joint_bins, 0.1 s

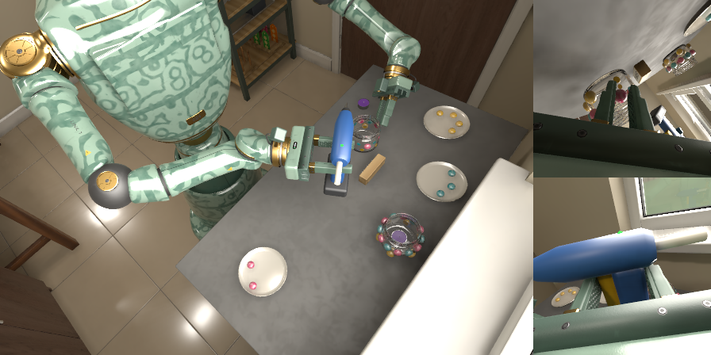R joints 73 6 -95 84 -22 -45 -65, 568 176 1035, 73 69 0, 69 -73 1, 50. L joints 11 61 -19 71 -68 72 7, 450 422 841, 44 -74 -50, 71 -5 70, 17. Torso joints 341. Base. Camera 852 -113 1625, -50 19 -84, 57 81 -16

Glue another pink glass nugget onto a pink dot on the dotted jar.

128 128 128 128 128 128 128 113 128 128 127 128 128 129 128 27 128 128 128 128
